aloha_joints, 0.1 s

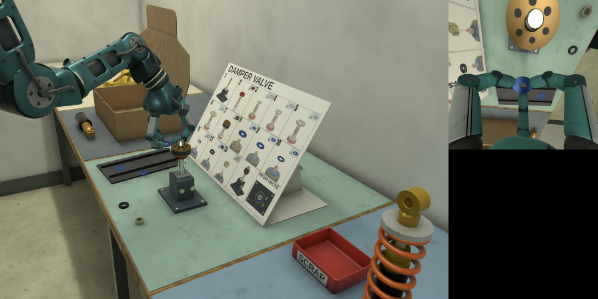R joints -31 9 93 -32 -78 -126, 449 154 109, 0 1 -100, -92 39 0, 28, tips 0 -24 136, 18 11 136, -19 11 136. Torso joints 813. Base. Camera 128 -654 501, 47 77 -42, 86 -51 3
[-0.538, 0.165, 1.625, -0.557, -1.360, -2.203, 0.19, 0.000, -0.024, 0.136, 0.018, 0.011, 0.136, -0.019, 0.011, 0.136, 0.813, 0.000, 0.000, 0.000]

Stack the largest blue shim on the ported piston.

[-0.425, 0.123, 1.807, -0.488, -1.426, -2.385, 0.09, 0.000, -0.022, 0.135, 0.014, 0.008, 0.134, -0.016, 0.009, 0.134, 0.813, 0.000, 0.000, 0.000]
